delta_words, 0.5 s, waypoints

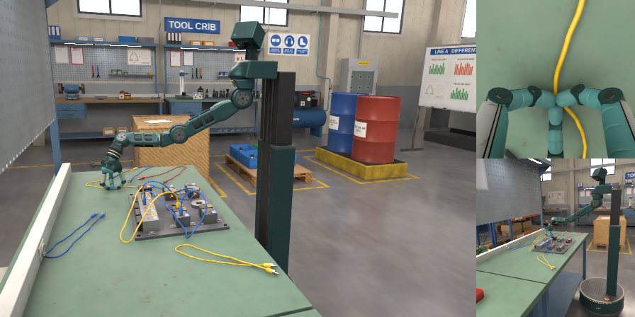R -576 565 1620, 0 100 0, 56 0 83, 2, tips 0 -8 137, 8 5 137, -9 5 137. Base. Camera 1414, 1 24 97, 100 -2 0

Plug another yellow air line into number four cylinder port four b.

R right 25 down 2 near 56 ccw 35 tipleft 4 close 2t500506495i492495494m508495494 B500500500
